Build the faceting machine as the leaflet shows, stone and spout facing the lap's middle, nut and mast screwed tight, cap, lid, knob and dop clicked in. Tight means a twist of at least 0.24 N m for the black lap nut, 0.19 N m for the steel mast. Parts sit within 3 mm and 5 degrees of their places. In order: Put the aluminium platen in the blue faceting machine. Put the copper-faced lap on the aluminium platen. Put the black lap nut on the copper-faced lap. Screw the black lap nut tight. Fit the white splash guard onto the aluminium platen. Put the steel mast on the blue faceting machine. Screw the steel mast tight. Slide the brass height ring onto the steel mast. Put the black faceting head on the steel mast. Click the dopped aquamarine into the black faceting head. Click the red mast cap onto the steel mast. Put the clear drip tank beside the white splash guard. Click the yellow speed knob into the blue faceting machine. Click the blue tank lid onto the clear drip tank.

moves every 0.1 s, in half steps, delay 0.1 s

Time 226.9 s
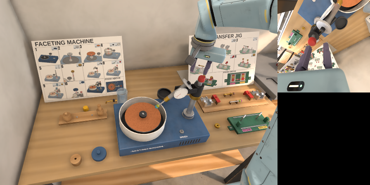C545 R551599375501600500408501538034e566525299

R392516550500520500500
R391520551501520502500
R391520551501518502500
R392522550500520500529
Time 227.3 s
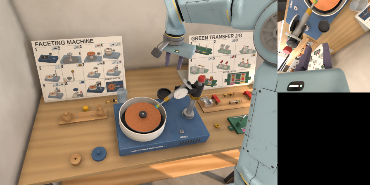C545 R528602385501600500414501551034e558532315

R395530550500520500500
R407544543501516502500
R420562536501514502500
R429582533500514500500e455554555
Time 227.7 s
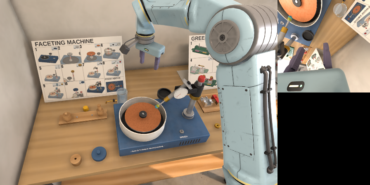C545 R506610395501600500422501562063e545543328

R439598530500512500500e460558555
R445606529501510502500
R446606526501510502500
R449602524501508502500
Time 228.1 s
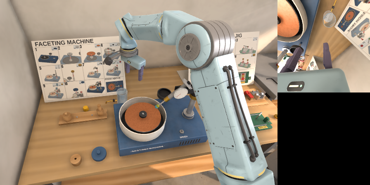C545 R492631401501600500428501569063e535556339

R457592522500508500500
R466570517500506500500
R479544512501504502500
R492522507
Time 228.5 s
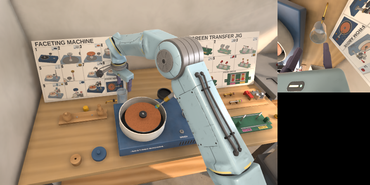C545 R483648405501600499431501573063e528568345

R496510505
R497506502
hold
hold
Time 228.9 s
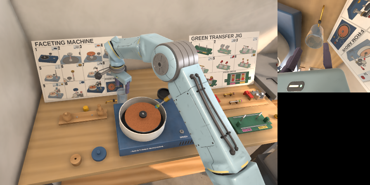C545 R482651406501600500432500573063e527569345

hold
R500508500500502500500
R500518500
R499532503502502499500
R499540503502504499500e497520511
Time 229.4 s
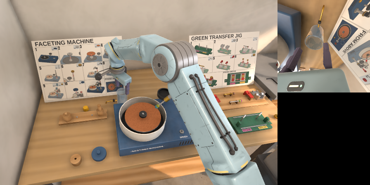C545 R483653406501600500432500574063e527571346

R500540500500504500500e500520512
R502534499500504500500e499516510
R502520499
R501510497500500500481
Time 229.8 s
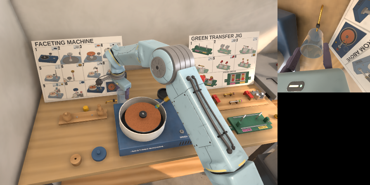C545 R483661406501600501435500576063e527574348

R502504499
hold
hold
hold
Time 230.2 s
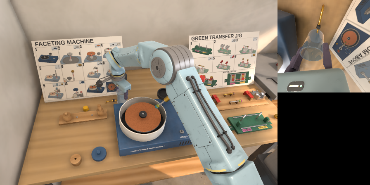C545 R483662406501600500434500576053e527574348

hold
hold
R500494500
R502484499
R507462496500498500500
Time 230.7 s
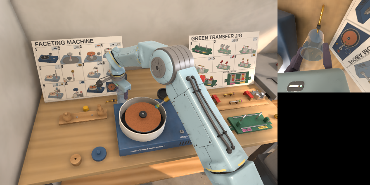C545 R483661406501600500434500575053e527573348

R515440494500494500500
R525416488500490500500
R535400485499488498500
R545388482499484498500
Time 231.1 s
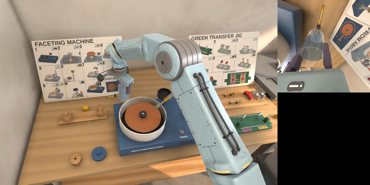C545 R487647404501600501430500572053e532562342

R552390478500480500500e552430461
R565406472500474500500
R579428469500470500500
R593454461497464499500
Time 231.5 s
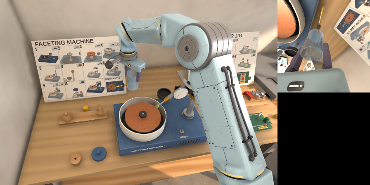C545 R499625399501600501419500559053e544547333

R608476455497460499500
R604494457500460500500
R593502461500464500500
R571510471499472498500e545478474
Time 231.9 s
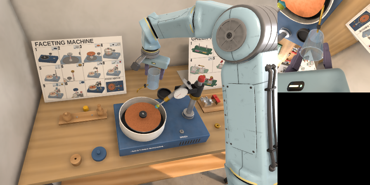C545 R521621390500600501406500534053e558536323

R545514482499484498500
R521514493500492500500
R505510497
R500508500
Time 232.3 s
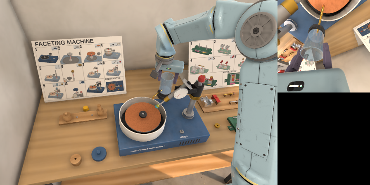C545 R530623387500600501403500523053e562535321

hold
hold
hold
R500502500
R500506500497500499500
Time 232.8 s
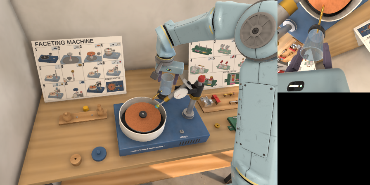C545 R530624386500600501403500523053e562535321

R498510501
R498512501
R500512500
R500514500
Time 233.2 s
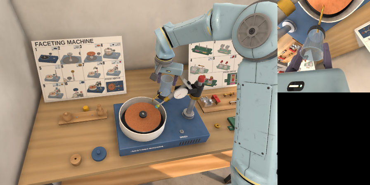C545 R529627387501600500403501523053e561536323

R500516500
R500516500
R501512502
R500508500
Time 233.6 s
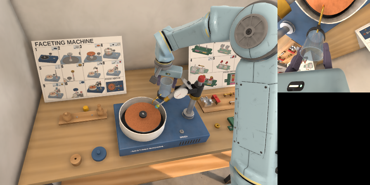C545 R529630387501600500403501523053e561537324

hold
hold
R500506500498498501510
hold
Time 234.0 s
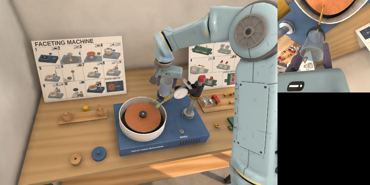C545 R529630387501600500403501523055e561537324

R500502500500500500500
hold
hold
R501498502
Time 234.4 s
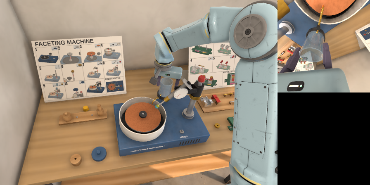C545 R529631387501600500403501523063e561537325

R498494501
R497482499
R496470500
R487460501500498500500
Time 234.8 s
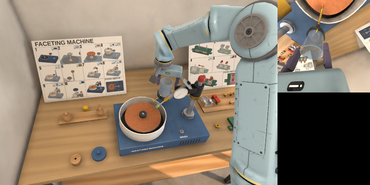C545 R529627387500600500403501523063e561536323

R472456500
R449464499500494500500
R426478499500490500500
R403494500500486500500e463520523
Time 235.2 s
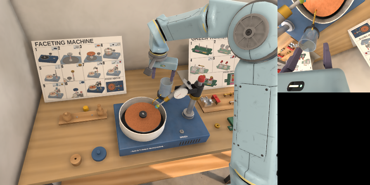C545 R518619387501600500402501518063e557536322

R389502499500486500500e453528531
R383506500500486500500e443534533
R377508498500484500474
R380508499501484502500
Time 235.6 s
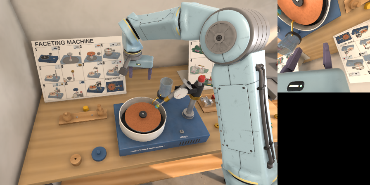C545 R493620387501600500400501507062e544544329

R383508500499484503500
R389518499500484500500
R396532499500486500500
R409554498501488502500
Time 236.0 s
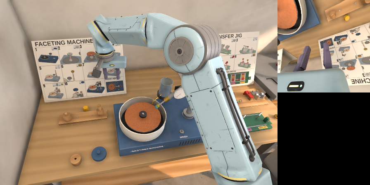C545 R469624386501600499400501495037e528555334

R422572500501490502500e446566526
R432588502500492500500
R436598502500492500500
R438604501501492502500
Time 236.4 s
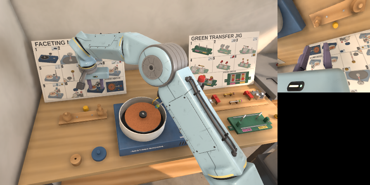C545 R453642386501600499401501488037e515571339

R440600500501492502500
R445592501501494502500
R454578501501496502500
R470554501500496500500
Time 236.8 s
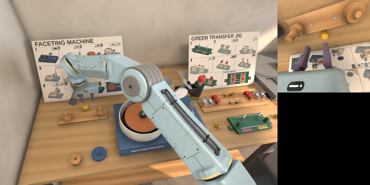C545 R441662386501600500401501483037e505588341

R482530501
R491514500
R496508500
hold
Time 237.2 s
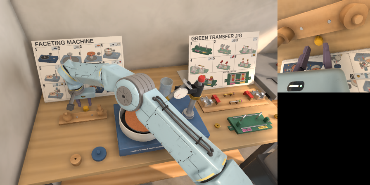C545 R438667386501600500402501482037e502594340

R500500500
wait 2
R500506500
R501512502
R501522502
R501528502
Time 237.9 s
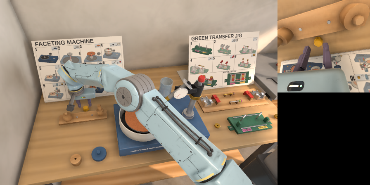C545 R438668386501600500402501482037e502595341

R501528502
R504522502
R504514502
R503508501500500500480
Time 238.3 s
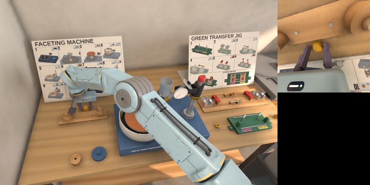C545 R439674387501600500402501482037e502598342

hold
hold
hold
hold
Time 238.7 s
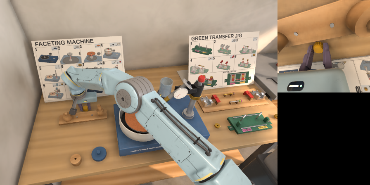C545 R439674387501600500402501482025e502598342

hold
hold
R500494500
R502484499
R508464498500498500500
